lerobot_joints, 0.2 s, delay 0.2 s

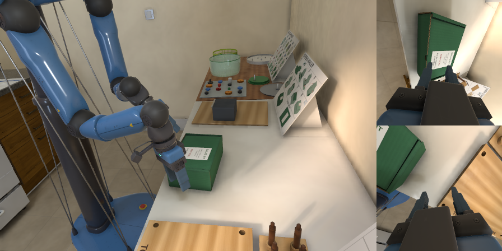R joints 13 15 95 2 -101 -62, 548 -316 922, 17 -1 -99, 75 -65 13, 60. L joints -52 7 105 -28 -86 135, 458 -93 960, 61 -2 -79, 79 -2 61, 35. Torso joints 742. Base. Camera 790 -878 1426, -28 84 -47, 96 26 -11
{"right_j1.pos": 13.0, "right_j2.pos": 15.1, "right_j3.pos": 95.5, "right_j4.pos": 1.9, "right_j5.pos": -100.8, "right_j6.pos": -62.3, "right_grip.pos": 63, "left_j1.pos": -51.6, "left_j2.pos": 6.9, "left_j3.pos": 105.3, "left_j4.pos": -28.1, "left_j5.pos": -86.0, "left_j6.pos": 135.5, "left_grip.pos": 37, "t1.pos": 742.3, "forward.pos": 0.0, "left.pos": 0.0, "turn_left.pos": 0.0}

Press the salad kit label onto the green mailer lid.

{"right_j1.pos": 13.0, "right_j2.pos": 15.2, "right_j3.pos": 95.2, "right_j4.pos": 1.9, "right_j5.pos": -100.7, "right_j6.pos": -62.3, "right_grip.pos": 63, "left_j1.pos": -54.8, "left_j2.pos": 2.4, "left_j3.pos": 117.4, "left_j4.pos": -29.6, "left_j5.pos": -94.2, "left_j6.pos": 134.2, "left_grip.pos": 63, "t1.pos": 742.4, "forward.pos": -0.3, "left.pos": 0.1, "turn_left.pos": 0.0}
